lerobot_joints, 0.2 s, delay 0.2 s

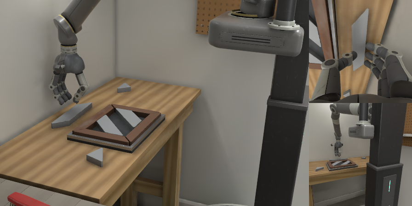R joints -36 74 -40 78 41 56 -40, 682 127 82, 0 0 -100, 100 7 0, 23, tips 0 -22 174, 30 23 178, 0 24 178, -30 23 178. Torso joints 884. Camera -153 1428 639, 33 -87 -35, -93 -36 3
{"j1.pos": -36.2, "j2.pos": 74.4, "j3.pos": -39.5, "j4.pos": 77.8, "j5.pos": 40.6, "j6.pos": 56.0, "j7.pos": -39.7, "grip.pos": 15, "thumb_x.pos": 0.0, "thumb_y.pos": -21.8, "thumb_z.pos": 174.3, "index_x.pos": 30.3, "index_y.pos": 23.4, "index_z.pos": 177.8, "middle_x.pos": 0.0, "middle_y.pos": 24.2, "middle_z.pos": 177.6, "ring_x.pos": -30.3, "ring_y.pos": 23.3, "ring_z.pos": 177.8, "t1.pos": 884.2}

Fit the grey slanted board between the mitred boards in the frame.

{"j1.pos": -36.2, "j2.pos": 74.5, "j3.pos": -39.6, "j4.pos": 77.6, "j5.pos": 40.5, "j6.pos": 56.2, "j7.pos": -39.6, "grip.pos": 9, "thumb_x.pos": 0.0, "thumb_y.pos": -18.0, "thumb_z.pos": 175.6, "index_x.pos": 30.3, "index_y.pos": 14.8, "index_z.pos": 178.3, "middle_x.pos": 0.0, "middle_y.pos": 17.2, "middle_z.pos": 178.1, "ring_x.pos": -30.3, "ring_y.pos": 14.8, "ring_z.pos": 178.3, "t1.pos": 884.3}
